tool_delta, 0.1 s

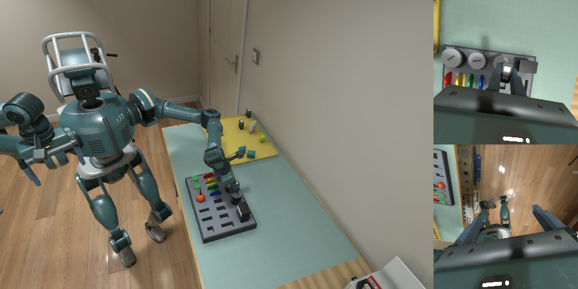R -438 530 477, 0 100 0, -73 0 -68, 110. L 94 808 665, 42 90 10, 22 1 -98, 19. Base. Camera 984, 2 66 75, 100 -2 0

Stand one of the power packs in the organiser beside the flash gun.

R500500500 L460536507502500494494 B500500500
